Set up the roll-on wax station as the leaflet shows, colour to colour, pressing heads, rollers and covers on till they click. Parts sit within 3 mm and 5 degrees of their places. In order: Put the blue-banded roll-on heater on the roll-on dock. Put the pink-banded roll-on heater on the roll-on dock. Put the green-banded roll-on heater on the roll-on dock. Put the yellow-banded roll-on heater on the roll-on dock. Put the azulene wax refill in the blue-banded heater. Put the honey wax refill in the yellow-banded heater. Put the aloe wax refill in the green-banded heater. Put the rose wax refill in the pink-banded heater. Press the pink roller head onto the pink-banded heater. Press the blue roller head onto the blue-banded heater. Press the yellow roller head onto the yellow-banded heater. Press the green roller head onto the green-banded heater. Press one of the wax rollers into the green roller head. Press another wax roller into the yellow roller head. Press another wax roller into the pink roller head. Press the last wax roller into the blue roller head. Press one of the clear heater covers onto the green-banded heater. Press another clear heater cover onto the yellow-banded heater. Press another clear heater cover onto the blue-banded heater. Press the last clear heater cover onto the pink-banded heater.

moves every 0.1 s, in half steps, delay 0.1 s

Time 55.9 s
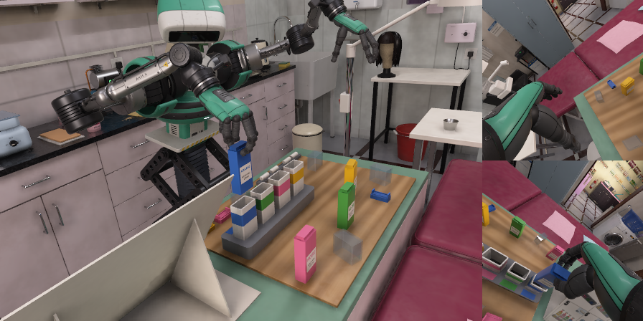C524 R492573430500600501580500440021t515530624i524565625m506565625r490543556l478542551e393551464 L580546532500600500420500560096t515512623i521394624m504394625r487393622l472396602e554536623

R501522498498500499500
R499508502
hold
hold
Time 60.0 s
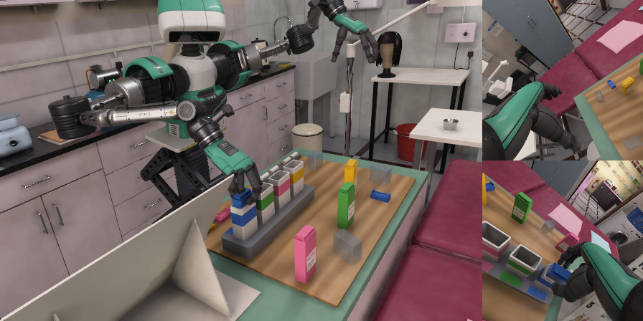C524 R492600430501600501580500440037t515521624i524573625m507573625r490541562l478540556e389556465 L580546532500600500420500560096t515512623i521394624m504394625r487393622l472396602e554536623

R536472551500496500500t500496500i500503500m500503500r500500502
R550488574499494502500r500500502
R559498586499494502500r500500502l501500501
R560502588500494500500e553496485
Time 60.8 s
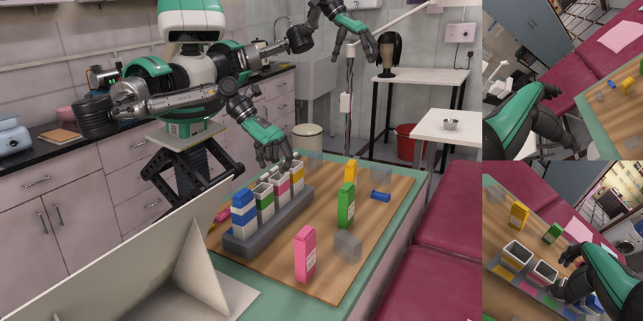C524 R514596459500600500584500446044t515517624i524576625m507576625r490540566l479539559e406555461 L580546532500600500420500560096t515512623i521394624m504394625r487393622l472396602e554536623

R593502550500494500500
R596502541500494500500e599496506
R599500533501494498500e601494513
R600500527e598496520
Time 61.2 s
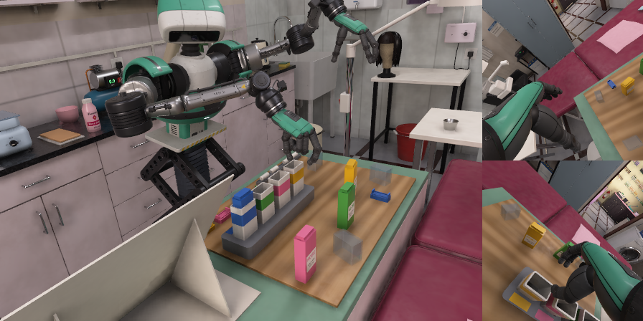C524 R533597469499600500587501450044t515517624i524576625m507576625r490540566l478539559e426555460 L580546532500600500420500560096t515512623i521394624m504394625r487393622l472396602e554536623

R603500526499496497500e598500529
R603500526498494499500e596498536
R595502526498494499500e588500540
R583504522499496497500e573502540
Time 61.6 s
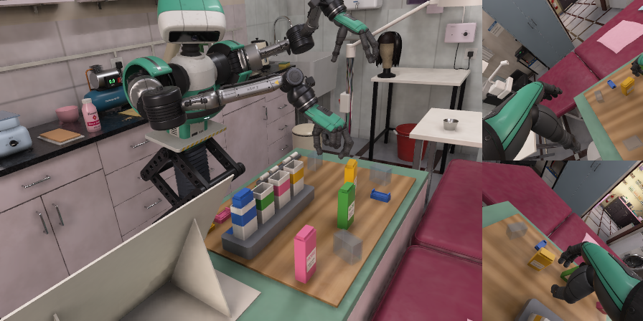C524 R557597476499600500589501454044t515517624i524576625m507576625r490540566l478539559e452555468 L580546532500600500420500560096t515512623i521394624m504394625r487393622l472396602e554537623

R559512512499496497500
R534520506
R515514500
R504504499
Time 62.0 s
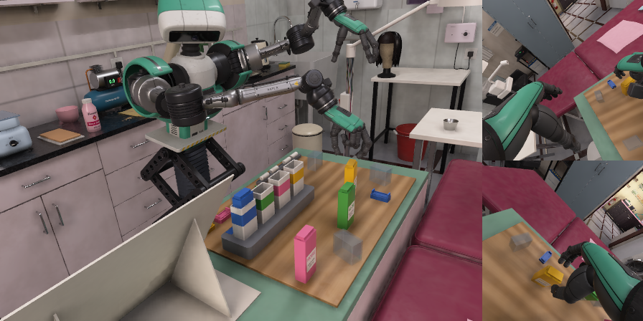C524 R566600478499600500589500455044t515517624i524576625m507576625r490540566l478539559e460556473 L580546532500600500420500560096t515512623i521394624m504394625r487393622l472396602e554536623

hold
hold
R502508494
R505516491501500498500
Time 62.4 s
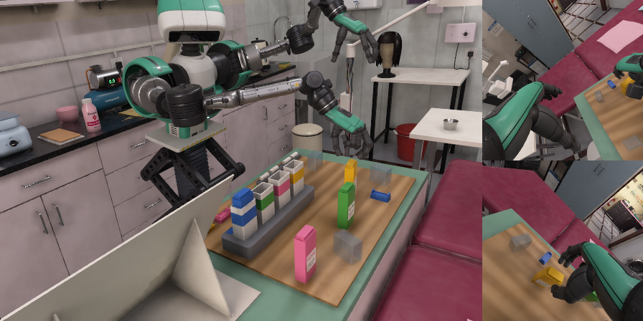C524 R566600478500600500589500455044t515517624i524576625m507576625r490540566l478539559e459556473 L580546532500600500420500560096t515512623i521394624m504394625r487393622l472396602e554536623

R504524495
R503528499
R500530500
R500528500t500503500i500497500m500497500
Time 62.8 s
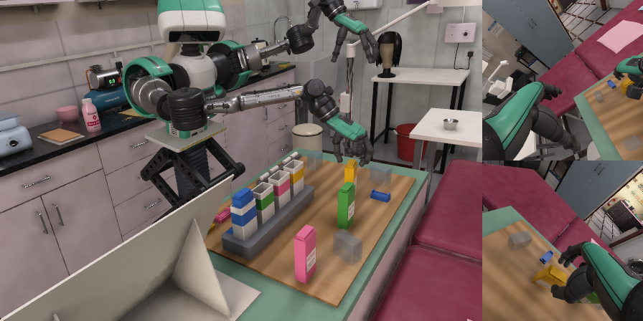C524 R567606477501600500589499455044t515517624i524576625m507576625r490540566l478539559e460559474 L580546532500600500420500560096t515512623i521394624m504394625r487393622l472396602e554536623

R500520500t500505500i500495500m500495500
hold
Rt500504500i500497500m500497500
Rt500503500i500498500
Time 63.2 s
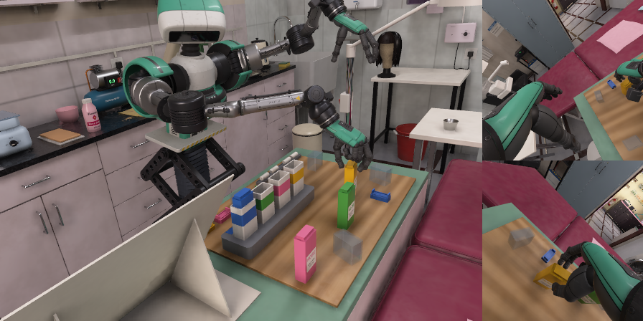C524 R567609477501600500589499455035t515521624i524571625m507571625r490540566l478539559e460560474 L580546532500600500420500560096t515512623i521394624m504394625r487393622l472396602e554536623

Rt500501500i500498500m500498500
Rt500505500i500493500m500493500
R498500499t500510500i500490500m500489500
Rt500505499i500498499m500498499
Rt501512497i499495498m499496498r500500498l501501498
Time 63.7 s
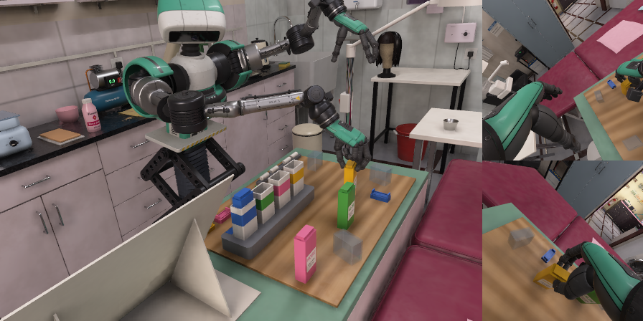C524 R567609477501600500589499455023t515527625i524565626m507564626r490540566l478539559e460560474 L580546532500600500420500560096t515512623i521394624m504394625r487393622l472396602e554536623

Rt501520494i498492497m499493496r500500497
Ri498490497l501501497
Ri499489497m500490496r500500497
Rt502518494r500500497l500500498
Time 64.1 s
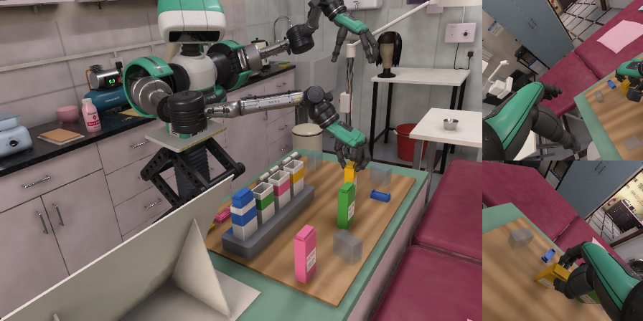C524 R567609477501600500589499455021t515529624i523565625m506565625r490540563l479540557e459560474 L580546532500600500420500560096t515512623i521394624m504394625r487393622l472396602e554536623

Rl500500498
Rr500500497l500500498
hold
R499494502r500501497l500501498
R499474502
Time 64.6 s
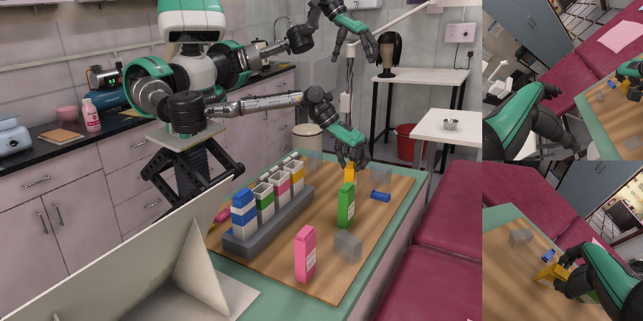C524 R567609477501600500589499455021t515529624i524565625m507565624r490540559l479540554e459560474 L580546532500600500420500560096t515512623i521394624m504394625r487393622l472396602e554536623

R499448502
R494422500r500501498l500501498e497460497
R481408500500502500500
R460408502500506500500
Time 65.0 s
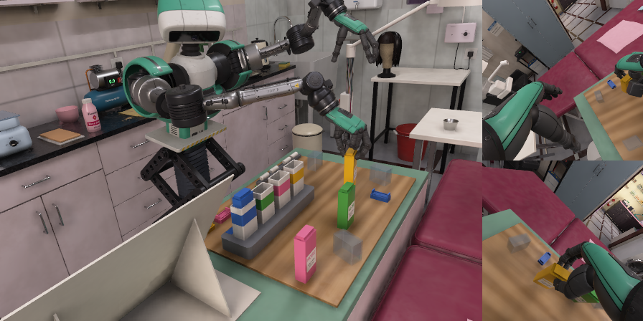C524 R566597477501600500589499455021t515529624i524565625m507565624r490541557l478541552e459556473 L580546532500600500420500560096t515512623i521394624m504394625r487393622l472396602e554536623

R437422501499510502500m499491497r499501499
R420438500500512500500
R408452500500512500500
R403462503501510503500e424484468
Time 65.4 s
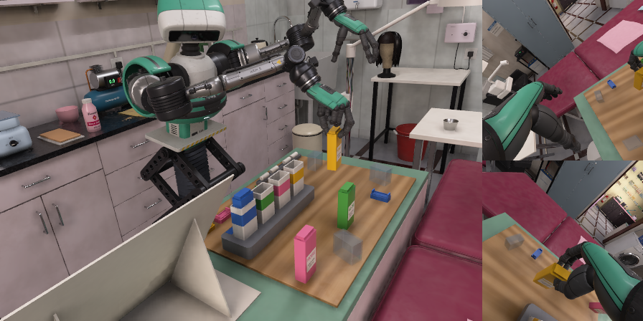C524 R550581477502600499585498448021t515529624i524565625m506565625r490542556l478542551e447549466 L580546532500600500420500560096t515512623i521394624m504394625r487393622l472396602e554536623

R403466503501510503500e424482474
R407474502501510503500
R418476501499508502500
R439496502499506502500
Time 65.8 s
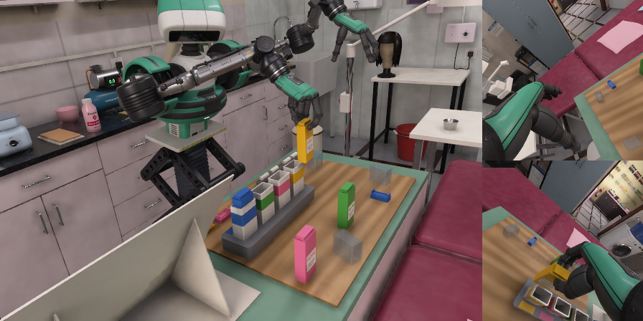C524 R531576477501600499582498442021t515529624i524565625m506565625r490542556l478542551e432547462 L580546532500600500420500560096t515512623i521394624m504394625r487393622l472396602e554536623

R462506501
R483510501501502503500
hold
hold
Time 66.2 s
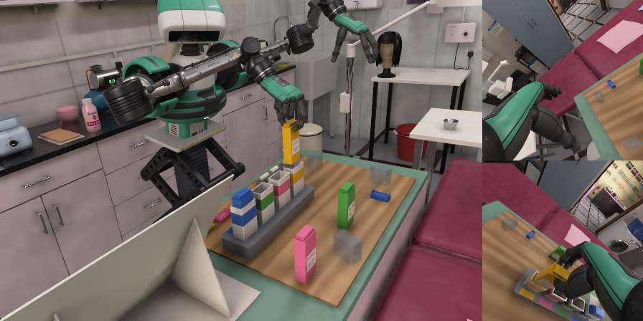C524 R526577477501600499581499441021t515529624i524565625m506565625r490542556l478542551e427547461 L580546532500600500420500560096t515512623i521394624m504394625r487393622l472396602e554536623

hold
hold
hold
R504504495502502501500
R509508492501502503500
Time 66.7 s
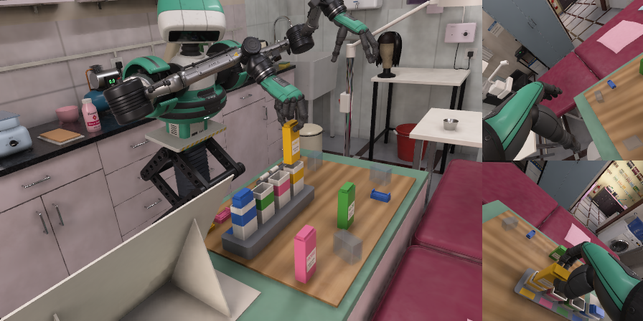C524 R526577477500600499581499441021t515529624i524565625m506565625r490542556l478542551e428547461 L580546532500600500420500560096t515512623i521394624m504394625r487393622l472396602e554536623

R506510494
R503508499
R498508499
R497508501
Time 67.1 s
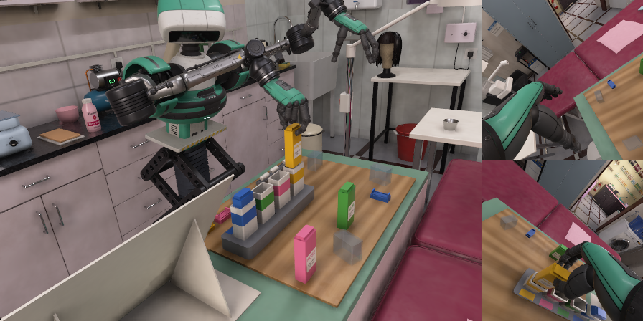C524 R527579476499600500580501440021t515529624i524565625m506565625r490542556l478542551e429548461 L580546532500600500420500560096t515512623i521394624m504394625r487393622l472396602e554536623

R498510499
R500510500
R500508500
hold
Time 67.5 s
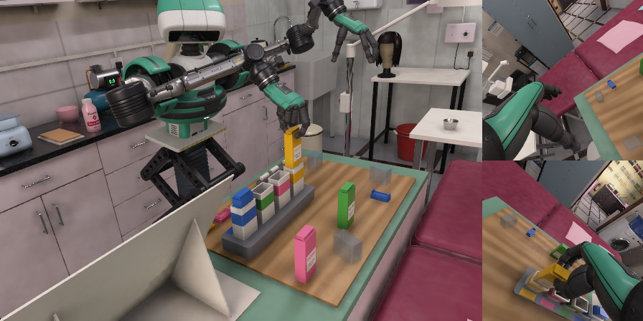C524 R527582476499600500580500440021t515529624i524565625m506565625r490542556l478542551e428549461 L580546532500600500420500560096t515512623i521394624m504394625r487393622l472396602e554536623

hold
hold
R499516502
R499536502
R499554502
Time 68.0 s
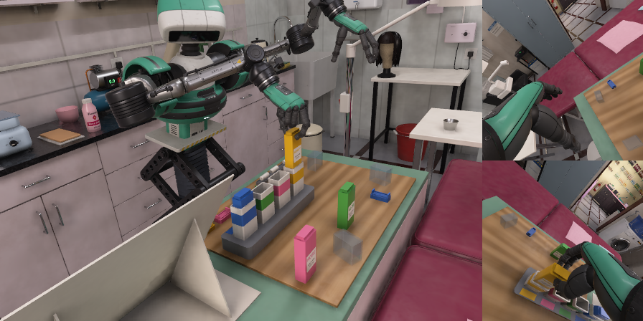C524 R527584477499600500580501440021t515529624i524565625m506565625r490542556l478542551e428551461 L580546532500600499420500560096t515512623i521394624m504394625r487393622l472396602e554536623

R500558500e494516498
R500554500e494512498
R497544501
R497532501
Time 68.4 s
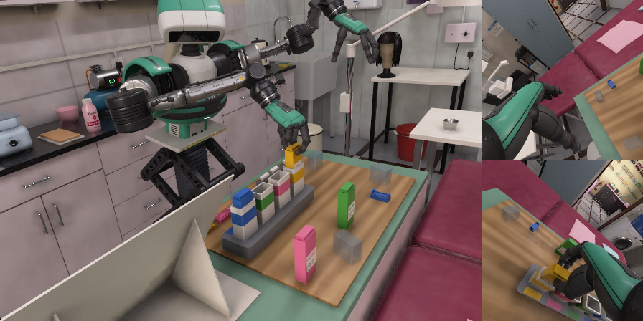C524 R527596476499600500580500440021t515529624i524565625m506565625r490542556l478542551e427554460 L580546532500600500420500560096t515512623i521394624m504394625r487393622l472396602e554537623

R500522500
R500516500
R497512501
R497506501
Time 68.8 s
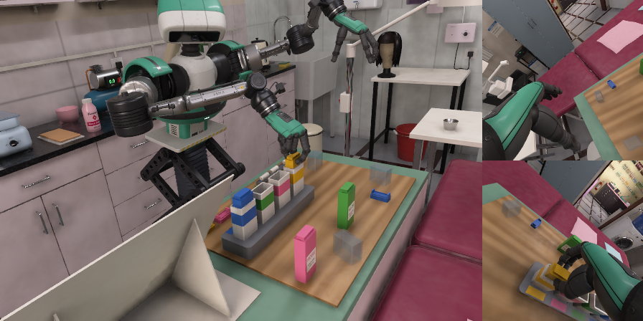C524 R527601477499600500580500440021t515529624i524565625m506565625r490542556l478542551e427556460 L580546532500600499420500560096t515512623i521394624m504394625r487393622l472396602e554536623

hold
R500502500
hold
Rt501514496i498492498m500493497r500501500
Rt500505499i499497499m500498499
R500500500t500499500i500501500m500501500r500499500
Rt500499500i501501500r500499500
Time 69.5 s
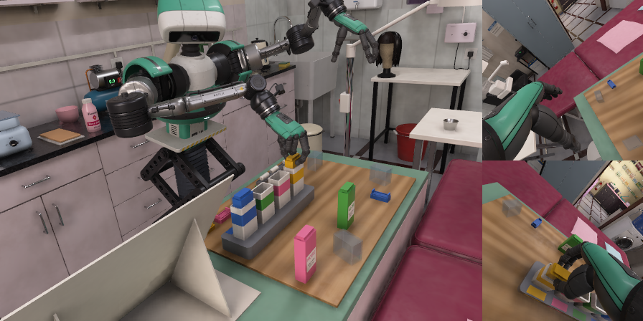C524 R527601477499600500580500440023t515527624i524566625m506566625r490542556l478542551e427556460 L580546532500600500420500560096t515512623i521394624m504394625r487393622l472396602e554536623

Rt500498500i501502500m500502500
Rt500498500i500502500m500503500
Rt500494500i500506500m500506500r500500501l500499501
Rt500494500m500506500r500498503l500500503
Rr500499506l500499503
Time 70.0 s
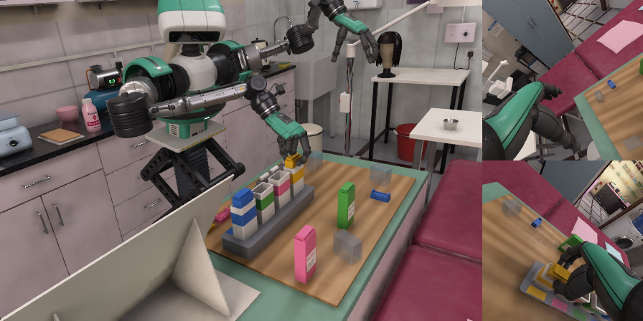C524 R527601477499600500580500440031t515524624i524570625m506570625r490541557l478541552e427556460 L580546532500600500420500560096t515512623i521394624m504394625r487393622l472396602e554536623

R500494500i500502500r500499504l501498506
R501474498r500500503
R504452493t500497500i500503500m500503500r500501504l500500503
R524450472t500497500i500504500r500500504l500500502
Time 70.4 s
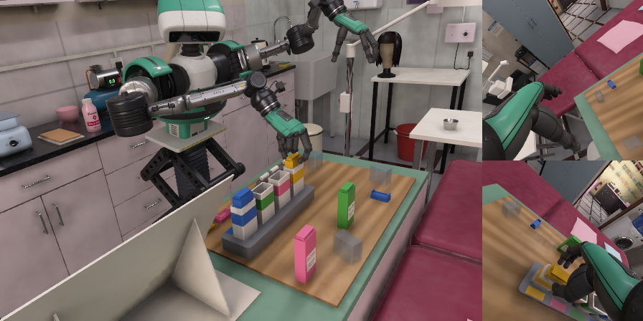C524 R527596476499600500580500440038t515520624i524573625m506574625r490540562l478539558e427554460 L580546532500600500420500560096t515512623i521394624m504394625r487393622l472396602e554536623

R546464447
R562486429r500500502e539492508
R568506423501498498500r500500501l501500501e545498510
R569518421e546506512
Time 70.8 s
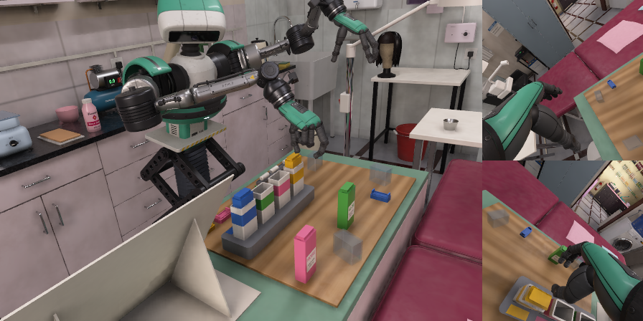C524 R539592463499600500580501441044t515518624i524577625m506576625r490540566l478539559e435552462 L580546532500600500420500560096t515512623i521394624m504394625r487393622l472396602e554536623

R566522422e556510515
R563522427
R554522435496498499500
R539524456
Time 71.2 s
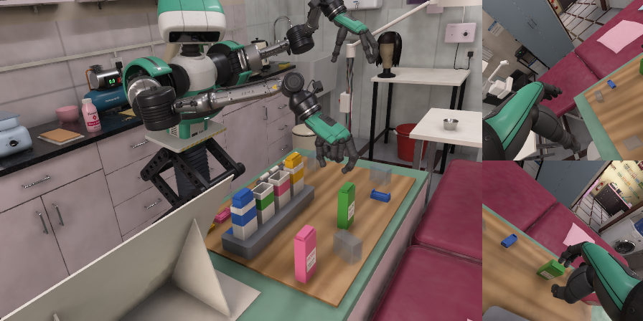C524 R552597448499600501581501441044t515518624i524577625m506576625r490540566l479539560e447555466 L580546532500600500420500560096t515512623i521394624m504394625r487393622l472396602e554537623

R523526474499500497500
R510520488
hold
hold
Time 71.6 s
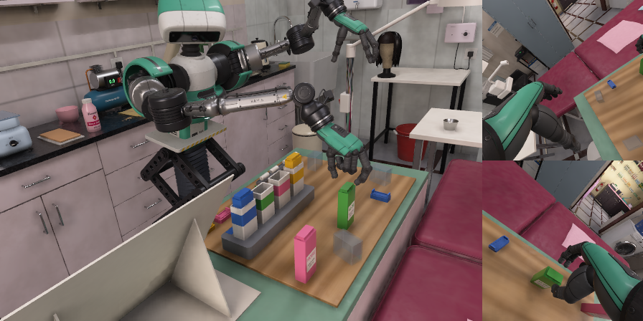C524 R555600444500600500581500441044t515518624i524577625m506576625r490540566l479539560e450556468 L580546532500600500420500560096t515512623i521394624m504394625r487393622l472396602e554537623

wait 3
R500500500
hold
hold
R502506501
R502514501
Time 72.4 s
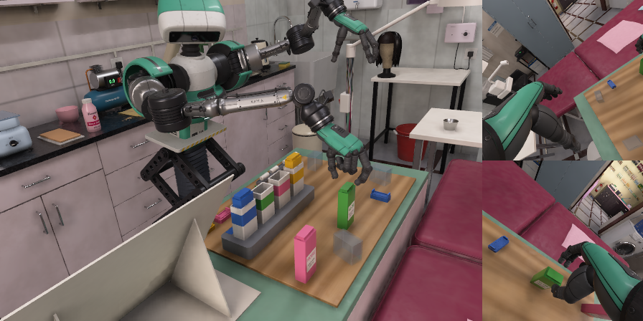C524 R555601444500600500581500441044t515518624i524577625m506576625r490540566l479539560e450557467 L580546532500600500420500560096t515512623i521394624m504394625r487393622l472396602e554537623

R500524500
R499528497
R499530497
R500528500t500502500i500498500m500498500
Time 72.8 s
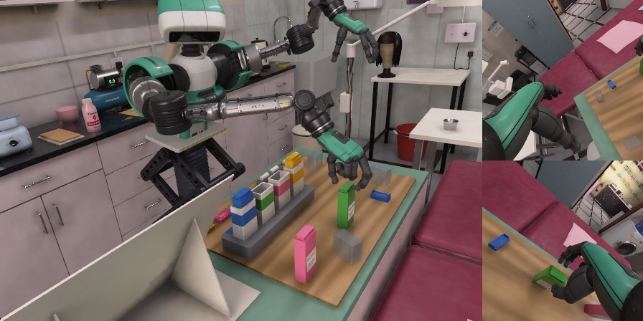C524 R555606444500600500581500441044t515518624i524577625m506576625r490540566l479539560e450559468 L580546532500600500420500560096t515512623i521394624m504394625r487393622l472396602e554537623

R499520502t500505500i500496500m500496500
hold
R500500500i500496500m500496500
Ri499500500m500499500
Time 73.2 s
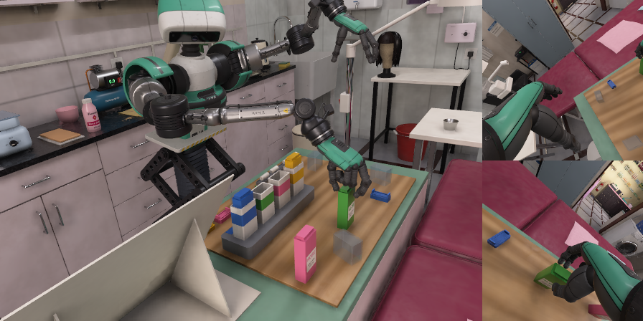C524 R555609444500600500581500441035t515522624i524573625m506572625r490540566l479539560e450560468 L580546532500600500420500560096t515512623i521394624m504394625r487393622l472396602e554537623

Rt501508499i499497500m500497500r500500498l500500499
Rt500503500i500497500m500497500r500500501l500499500
Rt500507500i500491500m500491500r500500501
Rt499507501i500489501m500490501r500500501l500500501
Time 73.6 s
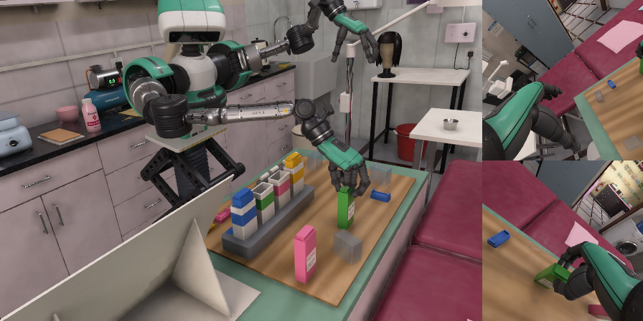C524 R555609444500600500581500441026t515527624i524569625m506568625r490540566l479539559e450560468 L580546532500600500420500560096t515512623i521394624m504394625r487393622l472396602e554537623

Rt500504500i500499500m500499500r500500499l500501500
Rt501512496i499498498m500497497r500500497l500501498
Rt502521493i499495497m500494496l501500497
Rt502518493i499492497m500492496r500500497l501500497
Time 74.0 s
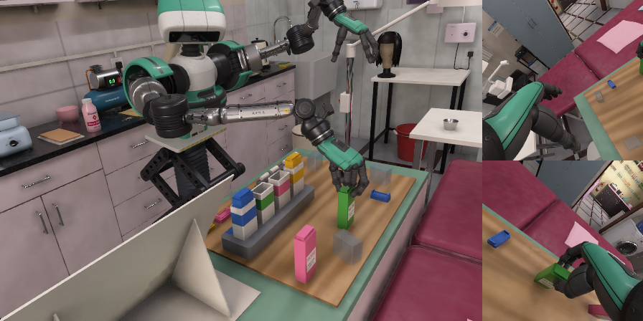C524 R555609444500600500581500441022t515530624i523567625m506567625r490540565l478540559e450560468 L580546532500600500420500560096t515512623i521394624m504394625r487393622l472396602e554537623

Rt501517494i499489497m499489496r500500497
Rr500500497l501500498
Rt501517495r500500497l500500498
Ri499491498m500490497r500500497l500500498
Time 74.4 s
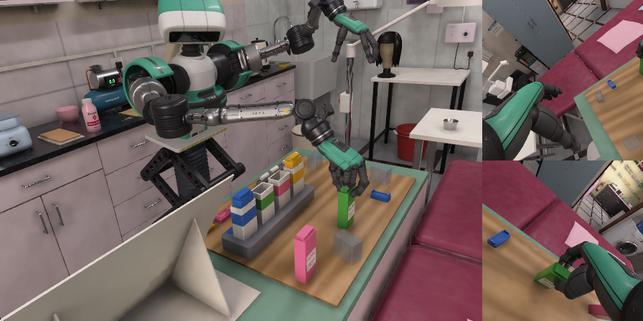C524 R555609444500600500581500441021t515530623i524566625m506566624r490540561l479540556e450560468 L580546532500600500420500560096t515512623i521394624m504394625r487393622l472396602e554537623

hold
Rt502519494m500491497r500501497l500501498
hold
hold
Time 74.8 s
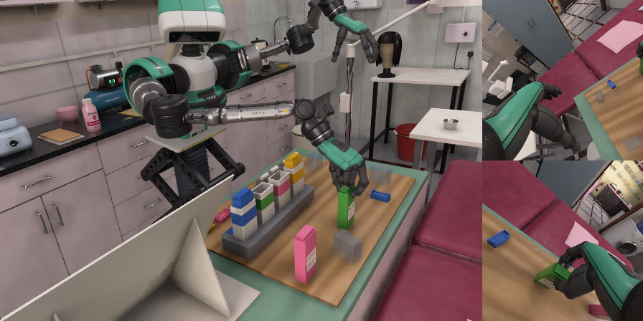C524 R555609444500600500581500441021t515530624i524566625m506565625r490540558l479540553e450560468 L580546532500600500420500560096t515512623i521394624m504394625r487393622l472396602e554537623

Rr499501499l500501498
R498496499
hold
Rr500501499
R498484499
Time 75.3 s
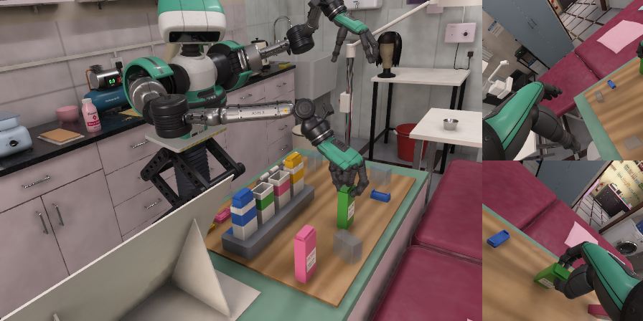C524 R555609444500600500581500441021t516530624i524566625m506565625r490541557l478541551e450560468 L580546532500600500420500560096t515512623i521394624m504394625r487393622l472396602e554537623

R495458496e497476497
R479432485
R457418470
R434420464
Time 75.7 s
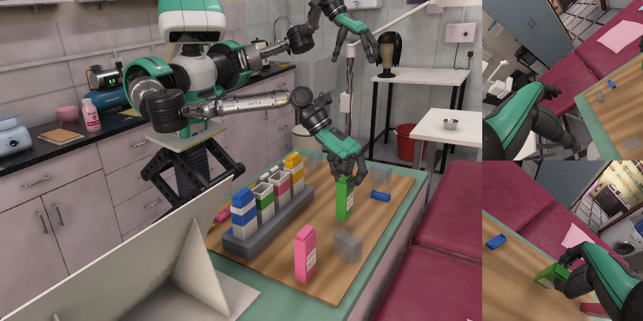C524 R553600442500600500581500441021t516530624i524566625m506565625r490542556l478541551e448557467 L580546532500600499420500560096t515512623i521394624m504394625r487393622l472396602e554536623

R418426474498498499500
R406438492
R399446508
R395456521e399486487
